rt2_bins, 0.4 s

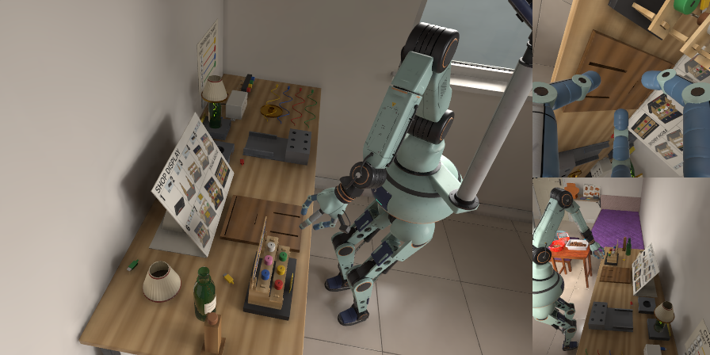R 427 181 141, 46 -19 -87, 80 -33 50, 49, tips 0 -33 147, 28 16 147, -28 16 147. Base. Camera 793 870 971, -22 -72 -66, -97 22 9

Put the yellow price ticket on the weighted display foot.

1 128 128 128 128 128 128 165 128 128 128 128 128 128 128 128 128 128 128 128
